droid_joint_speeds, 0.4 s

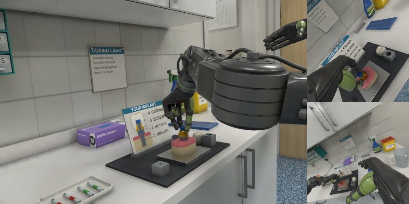R joints 78 45 -22 107 -96 82 -96, 478 -144 358, 9 89 -45, 99 -11 -2, 96, tips 15 -12 123, 21 106 124, 4 106 125, -13 107 122, -28 104 102. L joints 99 49 -87 88 78 -68 31, 596 250 105, -1 0 -100, -98 17 1, 26, tips 15 -27 124, 24 -68 126, 6 -68 125, -10 -40 61, -22 -39 56. Torso joints 355. Camera 78 753 292, 79 -60 -14, -61 -79 -7

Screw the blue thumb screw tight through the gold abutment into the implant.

[-0.01, 0.00, 0.00, 0.01, 0.00, 0.00, 0.00, 0.00, 0.000, 0.000, 0.000, 0.000, 0.000, 0.000, 0.000, 0.000, 0.000, 0.000, 0.000, 0.000, 0.000, 0.000, 0.000, 0.04, -0.46, -0.08, -0.09, -0.63, -1.08, 2.05, 0.84, 0.000, -0.013, 0.000, 0.000, 0.019, -0.003, 0.000, 0.019, 0.000, 0.001, 0.000, 0.007, 0.002, 0.001, 0.006, 0.002]
